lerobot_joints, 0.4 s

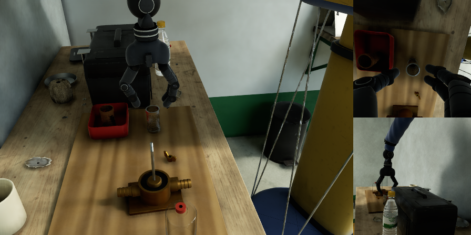R joints 95 34 -123 115 -61 -8 6, 631 -169 117, -1 0 -100, -95 33 1, 61, tips 0 -42 176, 15 41 178, -15 41 178. Torso joints 923. Camera 892 490 531, -38 -74 -56, -88 47 -1
{"j1.pos": 94.7, "j2.pos": 34.4, "j3.pos": -122.8, "j4.pos": 114.8, "j5.pos": -61.3, "j6.pos": -8.4, "j7.pos": 6.1, "grip.pos": 40, "thumb_x.pos": 0.0, "thumb_y.pos": -42.3, "thumb_z.pos": 175.9, "index_x.pos": 15.2, "index_y.pos": 41.4, "index_z.pos": 177.8, "middle_x.pos": -15.2, "middle_y.pos": 41.4, "middle_z.pos": 177.8, "t1.pos": 922.8}

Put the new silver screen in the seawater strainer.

{"j1.pos": 91.7, "j2.pos": 33.5, "j3.pos": -123.8, "j4.pos": 112.4, "j5.pos": -59.0, "j6.pos": -10.7, "j7.pos": 4.5, "grip.pos": 40, "thumb_x.pos": 0.0, "thumb_y.pos": -42.1, "thumb_z.pos": 175.9, "index_x.pos": 15.2, "index_y.pos": 41.2, "index_z.pos": 177.8, "middle_x.pos": -15.2, "middle_y.pos": 41.2, "middle_z.pos": 177.8, "t1.pos": 923.4}
